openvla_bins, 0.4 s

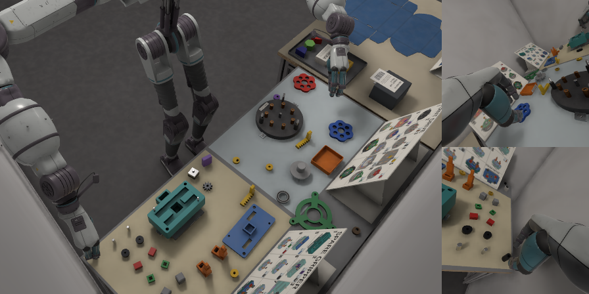R -401 312 1370, -8 60 79, 46 73 -51, 15, tips 21 33 153, 23 83 155, 8 54 92. L 432 -221 1702, -3 88 47, -1 -47 88, 30, tips 21 -33 153, 30 -83 155, 6 -83 155. Base. Camera 2249, 3 -56 -83

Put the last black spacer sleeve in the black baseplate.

128 130 130 128 129 128 33 128 128 128 128 128 128 128 128 128 128 128 128 128 128 128 64 128 128 128 128 128 128 128 128 128 128 128 128
